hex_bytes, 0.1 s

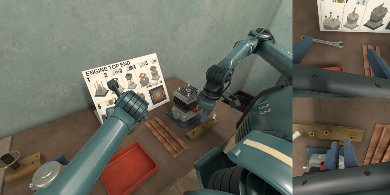R 242 421 424, 0 100 0, -62 0 -78, 12. L -94 342 371, -27 71 65, 92 -1 39, 110. Base. Camera 525, -1 58 81, 100 2 0

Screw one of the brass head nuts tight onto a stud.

7BA7E56FB8108116BBEDE800800800800800800000800800800
